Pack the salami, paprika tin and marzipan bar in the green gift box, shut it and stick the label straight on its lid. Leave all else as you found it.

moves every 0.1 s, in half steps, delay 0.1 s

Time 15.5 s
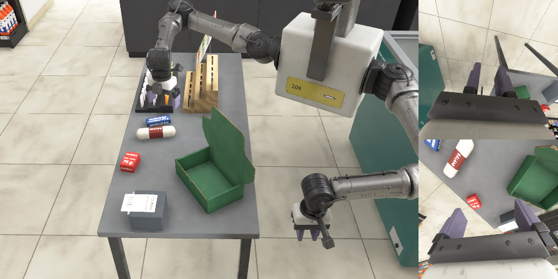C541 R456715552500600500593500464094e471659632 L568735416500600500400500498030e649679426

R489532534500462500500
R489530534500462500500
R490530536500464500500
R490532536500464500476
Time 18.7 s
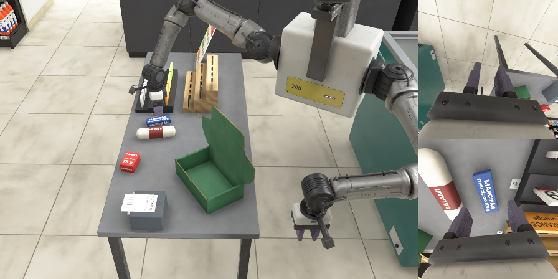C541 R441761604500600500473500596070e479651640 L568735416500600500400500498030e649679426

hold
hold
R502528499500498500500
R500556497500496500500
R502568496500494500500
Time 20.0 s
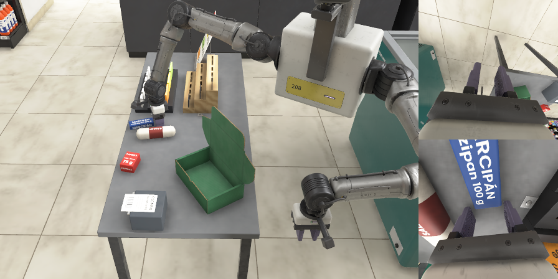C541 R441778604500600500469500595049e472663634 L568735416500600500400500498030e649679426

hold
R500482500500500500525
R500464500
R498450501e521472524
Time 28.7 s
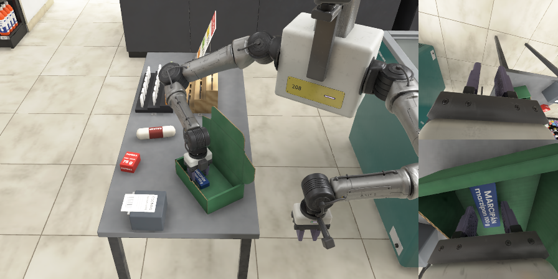C541 R489767513500600500586500551048e462707590 L568735416500600500400500498030e649679426

R465432527500522500500
R437452534500530500538
R416476533500530500500
R407494527500526500500
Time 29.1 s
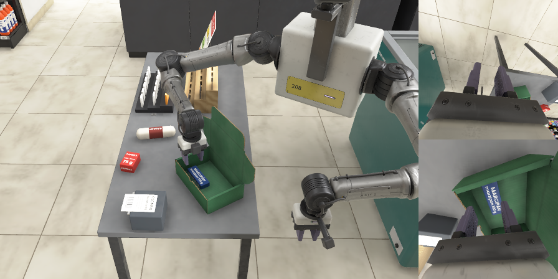C541 R479754519500600500594500535048e460697600 L568735416500600500400500498030e649679426

R403504522500524500500
R402504521500524500500
R402502521500524500500
R400502522500524500500
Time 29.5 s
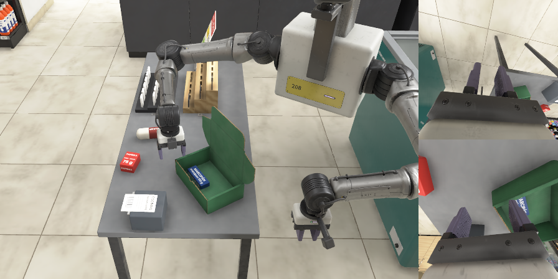C541 R458755524500600500599500517084e460692605 L568735416500600500400500498030e649679426

R402500521500524500500
R402500521501524502500
R403500522501526502500
R406504523500528500500
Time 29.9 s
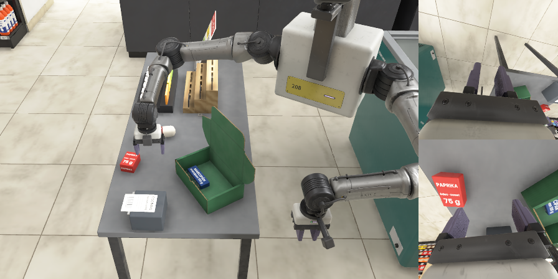C541 R437755529500600500600500499086e460691605 L568735416500600500400500498030e649679426

R415516521498528501500
R431526516500526503500
R463520508501518502500
R488508501
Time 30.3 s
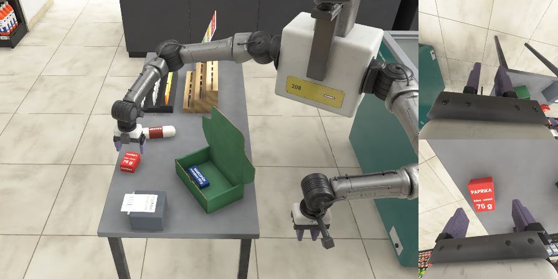C541 R420758533500600500598500479086e460694602 L568735416500600500400500498030e649679426

hold
hold
R500528497
R500556497
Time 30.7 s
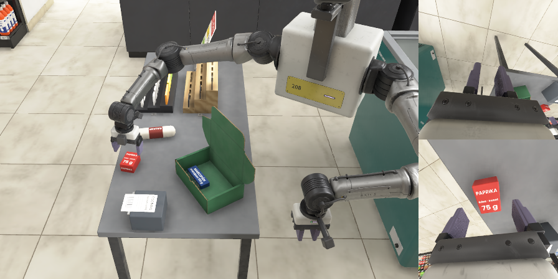C541 R420759533500600500597500478086e460695601 L568735416500600500400500498030e649679426

R500568497e501524479
R500564497500500500476
R499550498
R500536500
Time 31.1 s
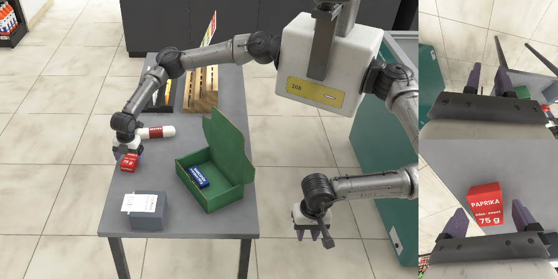C541 R420773533500600500598500478086e461700597 L568735416500600500400500498030e649679426

R498518501
hold
hold
hold
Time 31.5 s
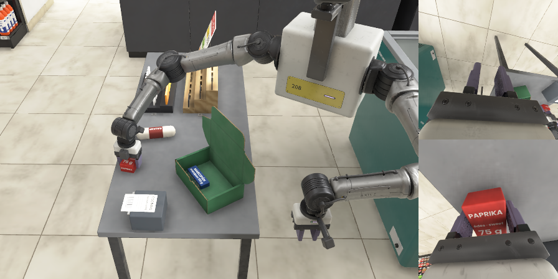C541 R420777533500600500598500478062e461701597 L568735416500600500400500498030e649679426

hold
hold
R500500500500500500497
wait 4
R500500500500500500497
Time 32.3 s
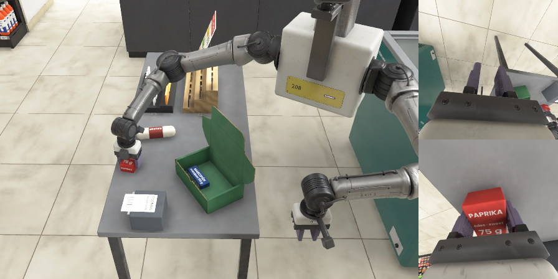C541 R420776533500600500598500478059e461701597 L568735416500600500400500498030e649679426

hold
R500500500500500500497
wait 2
R505484496
R512456493500496500500
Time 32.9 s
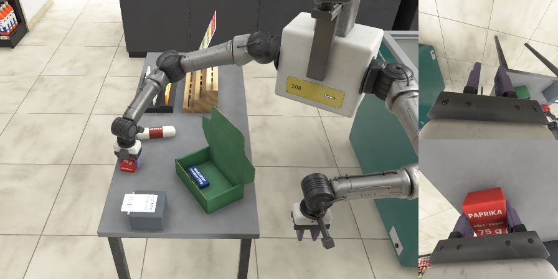C541 R420776533500600500598500478056e461701597 L568735416500600500400500498030e649679426

R529436485500488500500
R552434475500478500500
R573444466500474500500
R583454460500474500500
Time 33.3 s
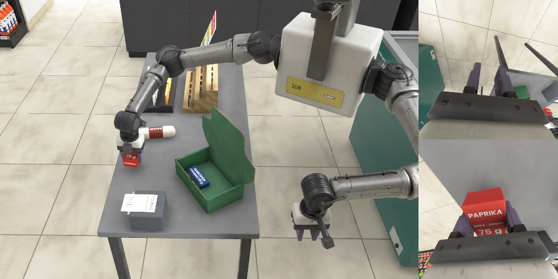C541 R428764529500600500599500489056e460696601 L568735416500600500400500498030e649679426

R588464457500478500500
R590468455499480498500
R590472455499480498500
R590474455502480499500e497508470
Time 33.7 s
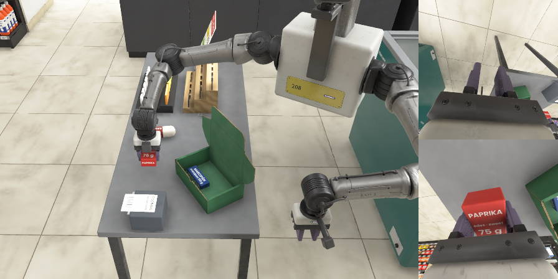C541 R447756520500600500600500505056e460696599 L568735416500600500400500498030e649679426

R588476454502482499500e496510462
R590478453500482500500
R590480453500482500500
R590482453499482498500
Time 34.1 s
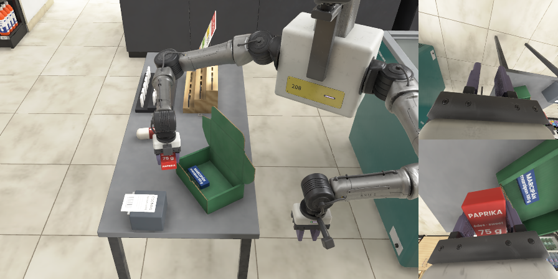C541 R466751510499600500598501519056e459700589 L568735416500600500400500498030e649679426

R589486451499482498500
R589488451500482500500
R590494450502480499500
R590502450502478499500
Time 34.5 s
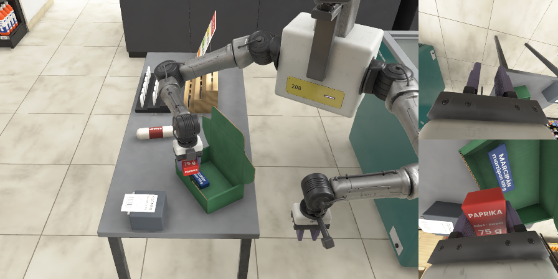C541 R485748499500600500595501532056e461706575 L568735416500600500400500498030e649679426

R581516457500474500500
R567536468499472498500
R545538483500478500500
R519520492
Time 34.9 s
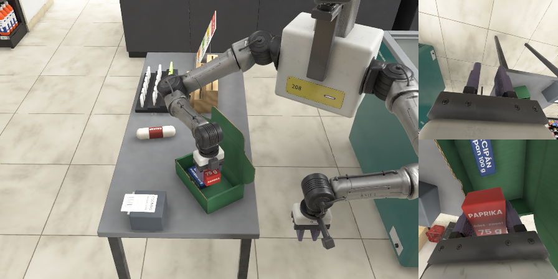C541 R501753491500600500587500550056e466712563 L568735416500600500400500498030e649679426

R502504499500498500500
hold
hold
hold
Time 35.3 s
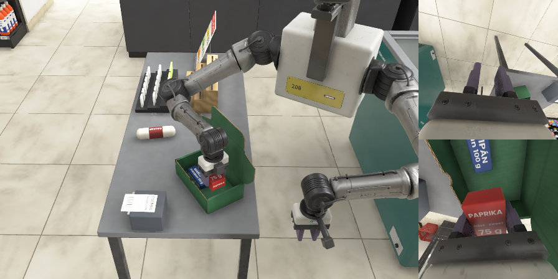C541 R502755490500600500586500552056e466712563 L568735416500600500400500498030e649679426

R500534500e502506503
R500570500
R501580502
R501568502
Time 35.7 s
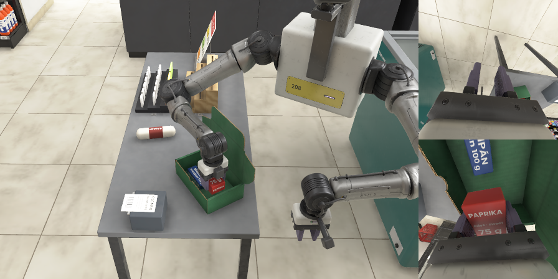C541 R502764490500600500586500552056e468716564 L568735416500600500400500498030e649679426

R498554501
R497540500498500501508
R499522498
R502506499
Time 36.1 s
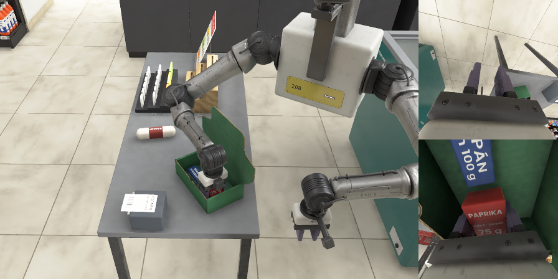C541 R502775490500600500586500552056e470720565 L568735416500600500400500498030e649679426

R500500500
hold
hold
hold
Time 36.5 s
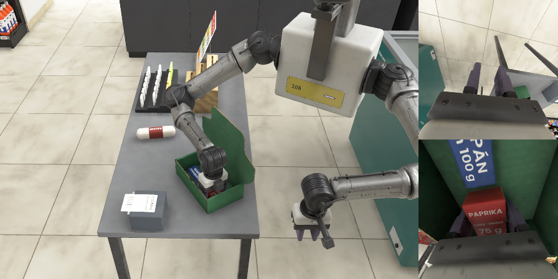C541 R502775490500600500586501552064e470720565 L568735416500600500400500498030e649679426

R500464500
R500426503502498499500
R496408511502490499500
R491414527503482498500
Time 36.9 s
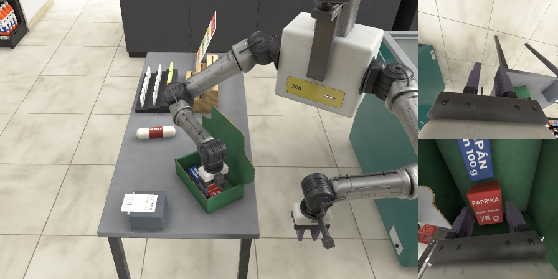C541 R502763491500600500584500554064e467715565 L568735416500600500400500498030e649679426

R478432550508474497500
R463450567508468497508
R449472578508466497500
R440484585508468497500
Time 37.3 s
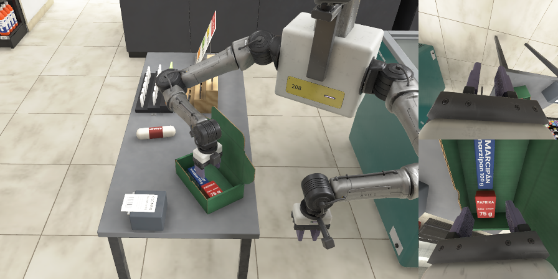C541 R495751504502600505570495571064e461705577 L568735416500600500400500498030e649679426

R435494586508472497500
R435498586506472498500
R436500583506474498500
R436500583506476498500
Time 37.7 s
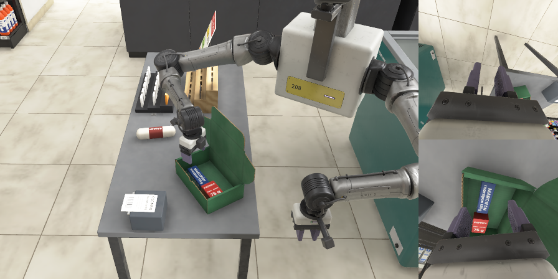C541 R481751523502599510554490584072e459695597 L568735416500600500400500498030e649679426

R434500585506476498500
R435500586506474498500
R435498586506474498500
R437496585506474498500
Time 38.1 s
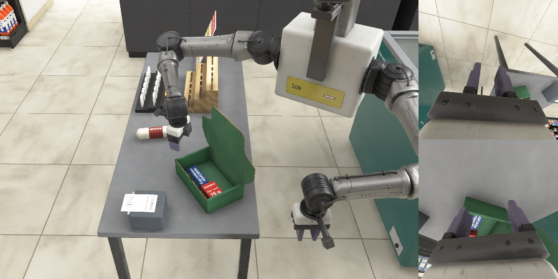C541 R467750541502599515537486592072e462684614 L568735416500600500400500498030e649679426

R437496585506474498500
R438496586508474497500
R438496586508472497500
R441500587506468498500
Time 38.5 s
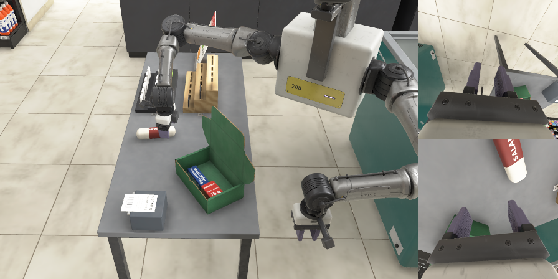C541 R454750560500598520517481597072e466673625 L568735416500600500400500498030e649679426

R444510584506466498500
R449522581508466497500
R459538568508468497500
R471546551506472498500
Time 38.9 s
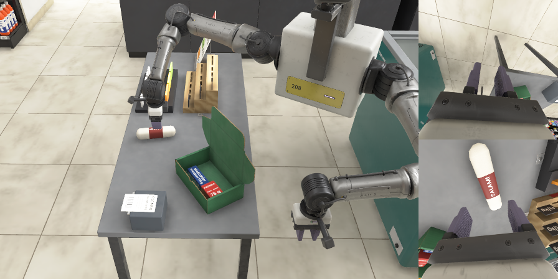C541 R443754577498597524493476597072e469666631 L568735416500600500400500498030e649679426

R484532528504482499500
R495512509
hold
hold
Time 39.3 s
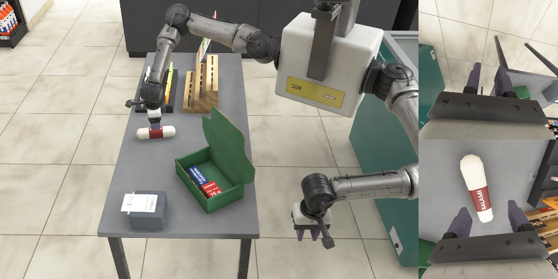C541 R441758581496597526485474595072e469667631 L568735416500600500400500498030e649679426

R502528499
R500556500500498500500
R500568500
R501562502500498500480
